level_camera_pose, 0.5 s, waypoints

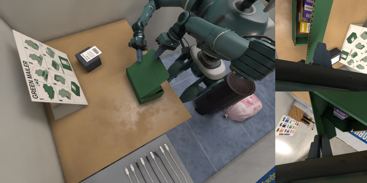R 59 619 474, 7 30 -95, 65 71 27, 6. L 128 529 435, -47 86 -20, -80 -51 -32, 0. Base. Camera 766, 7 91 41, 100 -7 0
R515655368507530405565571527006 L532632359453586480420449468000 B500500500

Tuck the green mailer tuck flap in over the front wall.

L535634359453586481420449468000
